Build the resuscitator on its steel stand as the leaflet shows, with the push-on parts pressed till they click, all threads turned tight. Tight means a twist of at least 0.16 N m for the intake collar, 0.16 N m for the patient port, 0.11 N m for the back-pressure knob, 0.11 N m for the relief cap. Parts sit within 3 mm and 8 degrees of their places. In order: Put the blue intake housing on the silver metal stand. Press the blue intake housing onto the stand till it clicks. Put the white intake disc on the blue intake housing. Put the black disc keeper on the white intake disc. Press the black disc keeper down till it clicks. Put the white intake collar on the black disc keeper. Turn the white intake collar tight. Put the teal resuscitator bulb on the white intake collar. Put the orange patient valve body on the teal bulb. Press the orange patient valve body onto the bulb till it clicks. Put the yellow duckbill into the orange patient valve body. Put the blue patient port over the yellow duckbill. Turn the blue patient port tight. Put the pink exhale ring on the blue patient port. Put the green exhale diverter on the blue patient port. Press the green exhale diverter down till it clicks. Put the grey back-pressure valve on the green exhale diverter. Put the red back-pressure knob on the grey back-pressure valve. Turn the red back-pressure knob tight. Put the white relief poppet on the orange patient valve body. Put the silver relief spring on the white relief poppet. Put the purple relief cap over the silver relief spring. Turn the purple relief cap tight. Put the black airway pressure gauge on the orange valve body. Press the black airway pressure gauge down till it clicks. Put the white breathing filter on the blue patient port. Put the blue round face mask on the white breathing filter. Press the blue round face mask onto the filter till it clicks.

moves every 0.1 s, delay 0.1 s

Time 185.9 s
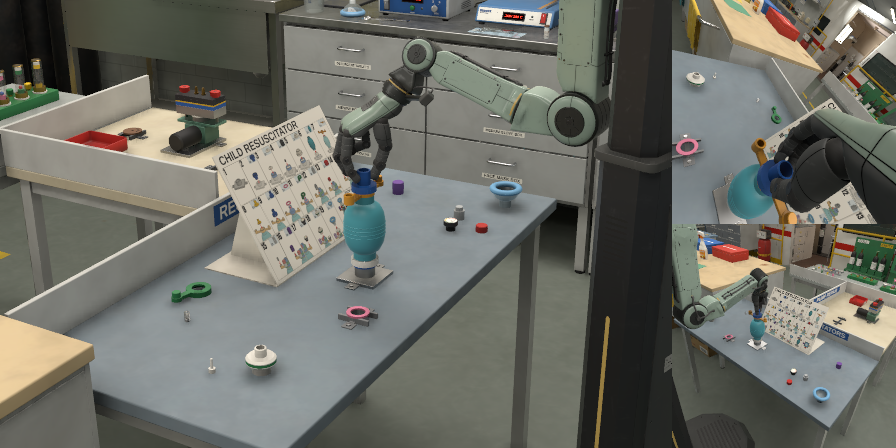C522 R510685769500600500400500494019t519538648i531576649m508576649r487550569e610644729

R499500499500528501500
R499500500501527501500
R500500500501527500500
R500500499501526500500
R499500499500526500500
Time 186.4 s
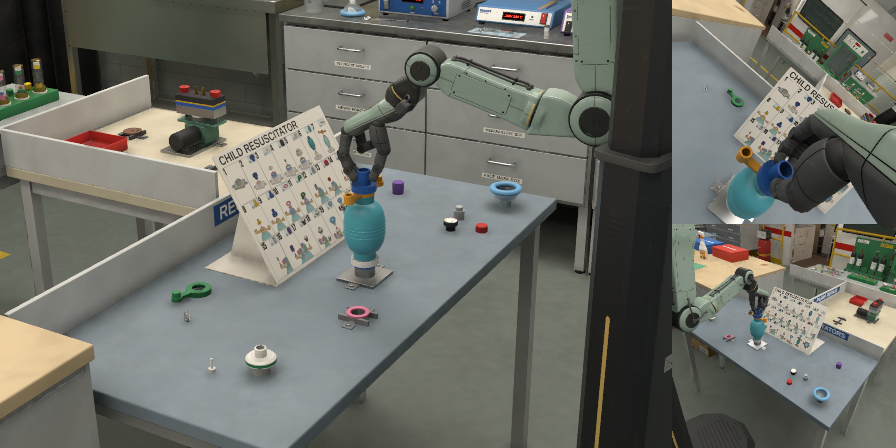C522 R510685768500600500412500547018t519538648i531576649m508576649r487551567e618644727

R499500500500527500500
R499500500500528500500
R499501500500530500500
R499500500500532499500
R499500500500534499500
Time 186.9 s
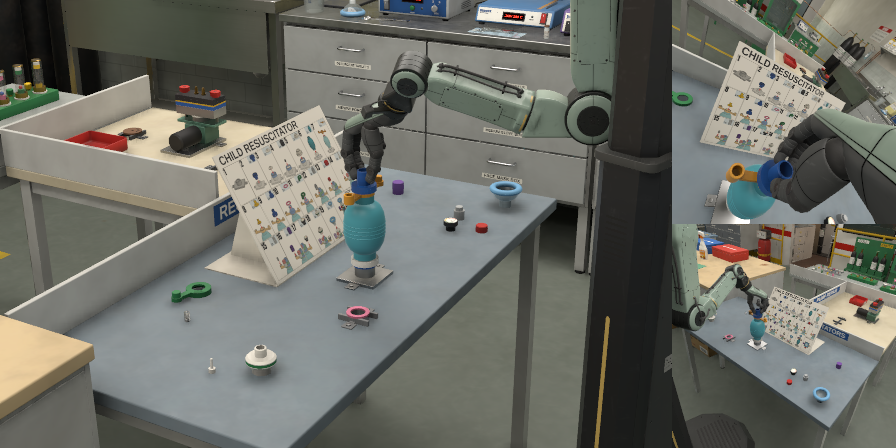C522 R510685768499600500447499585018t519538648i531576649m508576649r487551567e614644731

R499501500499537499500
R499500500499540499500
R499500500500528499500
R499500500500511499500
hold
